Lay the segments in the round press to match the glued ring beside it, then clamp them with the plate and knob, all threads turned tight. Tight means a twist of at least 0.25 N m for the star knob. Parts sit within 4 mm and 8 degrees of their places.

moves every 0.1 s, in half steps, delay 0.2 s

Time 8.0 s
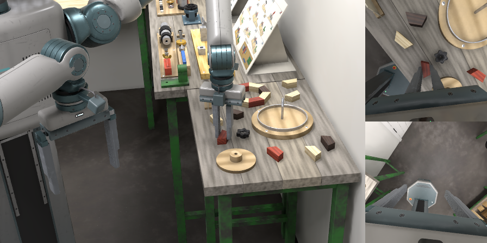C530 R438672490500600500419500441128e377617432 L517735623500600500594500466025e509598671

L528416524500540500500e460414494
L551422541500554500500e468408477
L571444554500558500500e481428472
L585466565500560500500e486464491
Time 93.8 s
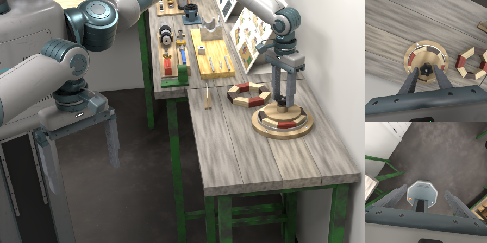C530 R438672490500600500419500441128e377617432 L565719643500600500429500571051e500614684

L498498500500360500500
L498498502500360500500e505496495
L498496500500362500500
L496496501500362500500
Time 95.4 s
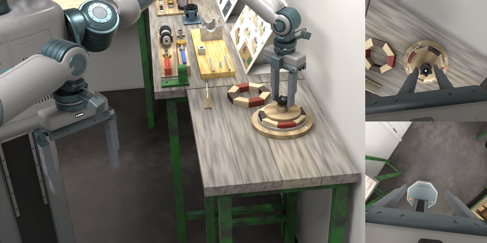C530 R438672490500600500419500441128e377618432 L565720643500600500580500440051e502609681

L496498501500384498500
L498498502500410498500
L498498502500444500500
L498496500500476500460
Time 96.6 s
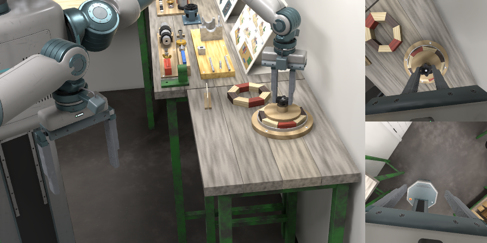C530 R438672490500600500419500441128e377618432 L565720643500600500584500446038e502610682

L498496500500640500500
L498496500500640500500
L498496500500640500500e499514504
L498496500500640500500
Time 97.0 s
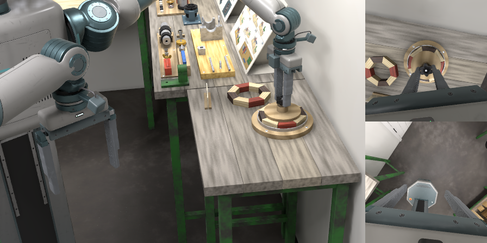C530 R438672490500600500419500441128e377618432 L565720643500600500518500402038e501611682

L498496498500640500500
L498496498500638500500
L498496498500638500500
L498496498500640500500e502516502
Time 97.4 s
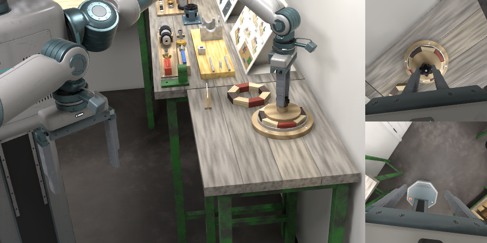C530 R438672490500600500419500441128e377618432 L565720643500600500440500420038e501612683

L498496498500640500500
L498496498500640500500
L498496498500640500500
L498496498500640500500
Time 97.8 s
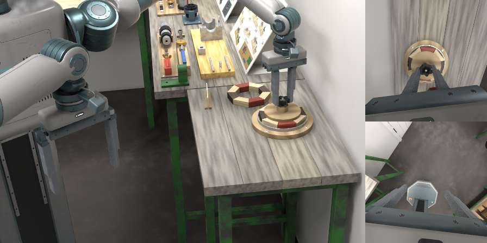C530 R438672490500600500419500441128e377618432 L565720643500600500401500490038e500614684

L498496498500640500500
L498496498500638500500e500510502
L498496498500638500500
L498496498500640500500
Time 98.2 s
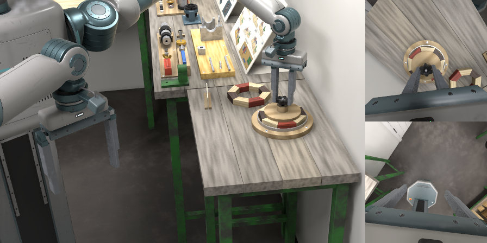C530 R438672490500600500419500441128e377618432 L565720643500600500425500566038e500614684

L496496497500640500500
L496496497500636500500e502510500
L496496497500616500500
L496496499500592500500
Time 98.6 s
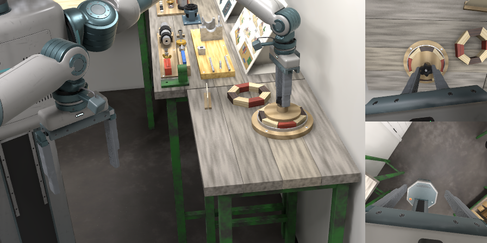C530 R438672490500600500419500441128e377618432 L565720643500600500497500600038e500615684

L496496499500556500500
hold
hold
hold
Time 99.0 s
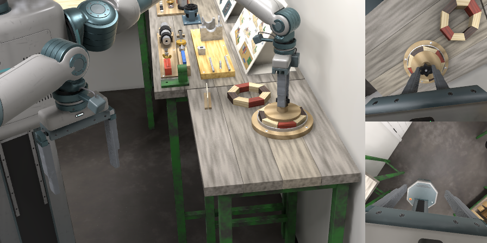C530 R438672490500600500419500441128e377618432 L565720643501600500537500593038e500616685

hold
L498496500500484500513
L498498500500464500500
L498498500500428500500
L496498499500396500500e505504497
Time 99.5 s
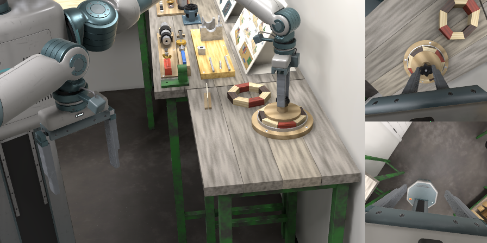C530 R438672490500600500419500441128e377618432 L565720643501600500533500594050e500616685

L498498500500372500500
L498498502500364500500
L498498502500362500500
L496496501500362500500
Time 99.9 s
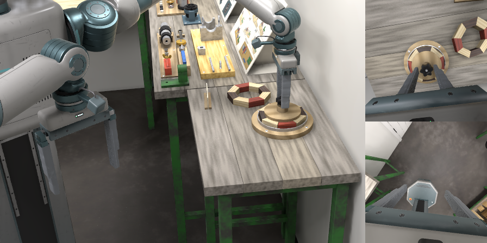C530 R438672490500600500419500441128e377618432 L565720643500600500474500597051e500615684

L496496499500362500500e505496495
L498496500500360500500
L498498500500360500500
L498498502500360500500e505502497
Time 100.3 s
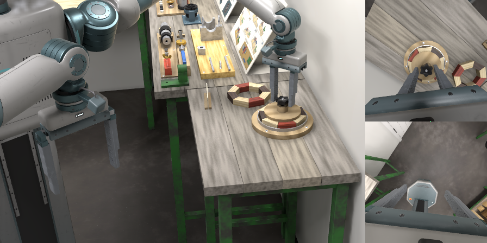C530 R438672490500600500419500441128e377618432 L565720643500600500412500547051e501614684

L498498502500362500500
L498496502500362500500
L496498499500362500500
L496496499500362500500
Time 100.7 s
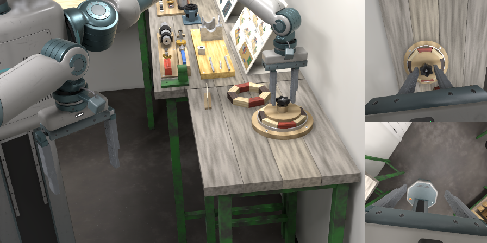C530 R438672490500600500419500441128e377617432 L565720643500600500405500467051e501613683

L496498499500362500500e505498495
L498498500500360500500
L498498502500360500500
L498496502500360500500
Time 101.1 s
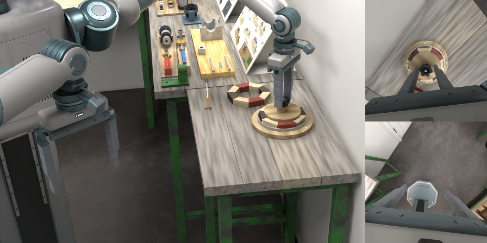C530 R438672490500600500419500441128e377618432 L565720643500600500459500409051e501612683

L498496502500362500500
L498496500500362500500e505496495
L498498500500362500500
L498498500500362500500
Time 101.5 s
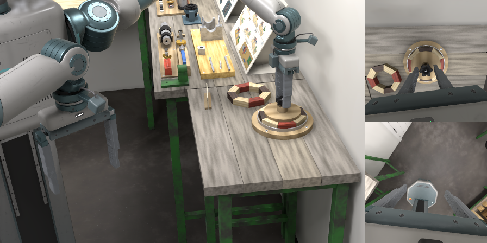C530 R438672490500600500419500441128e377617432 L565720643500600500539500408051e502610682

L496498499500362500500
L496498499500364500500e505498495
L496496501500384500500
L498496502500410498500
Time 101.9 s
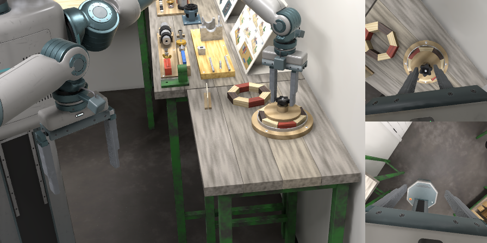C530 R438672490500600500419500441128e377617432 L565720643500600500594500466051e502609681

L498496502500444498500
L498498500500476500460
L498498500500506500460
L498498500500534500460
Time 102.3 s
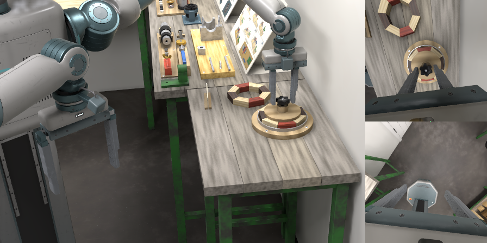C530 R438672490500600500419500441128e377617432 L565720643500600500599500515051e502608681

L498498500500572500500
L498498500500606500500
L498498500500628500500
L498498500500636500500e499514504
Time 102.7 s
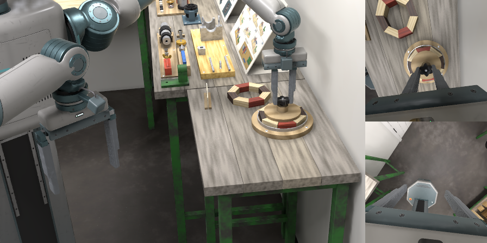C530 R438672490500600500419500441128e377617432 L565720643500600500600500490038e502608681

L498498500500638500500
L500498500500638500500
L500498500500638500500
L500498500500638500500e502514502
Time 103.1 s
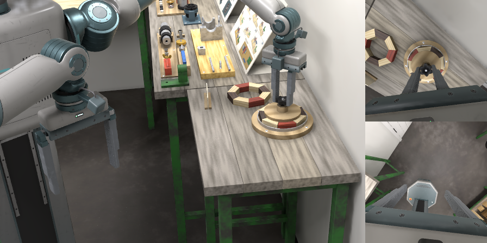C530 R438672490500600500419500441128e377618432 L565720643500600500563500422038e502610682

L500498500500640500500
L500498500500640500500
L500498498500640500500
L500498498500638500500e502516502
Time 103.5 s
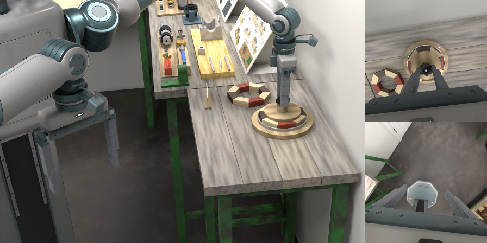C530 R438672490500600500419500441128e377618432 L565720643500600500486500401038e501611683

L500498498500638500500
L498498498500638500500
L498498498500640500500
L498498498500640500500
